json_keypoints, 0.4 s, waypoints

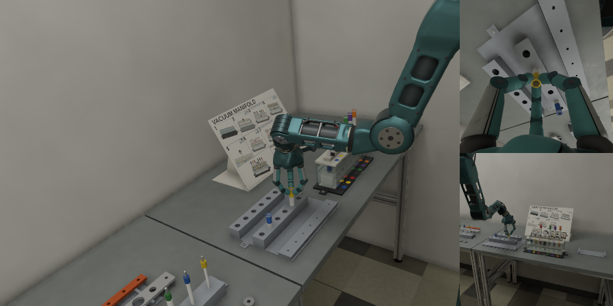R 427 194 94, 0 0 -100, -85 53 0, 10, tips 0 -14 151, 12 7 151, -11 6 151. Base. Camera -405 653 674, 86 -29 -41, -38 -91 -15
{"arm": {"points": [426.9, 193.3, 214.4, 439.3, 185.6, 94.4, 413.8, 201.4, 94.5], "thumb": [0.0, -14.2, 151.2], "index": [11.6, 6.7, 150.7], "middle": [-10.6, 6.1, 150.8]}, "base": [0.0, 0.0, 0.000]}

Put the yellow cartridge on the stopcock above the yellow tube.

{"arm": {"points": [431.4, 180.8, 284.4, 440.4, 175.1, 164.5, 423.5, 185.8, 164.4], "thumb": [0.0, -4.6, 146.4], "index": [-1.2, -0.6, 143.0], "middle": [1.8, -0.9, 143.3]}, "base": [-0.2, 0.0, 0.000]}
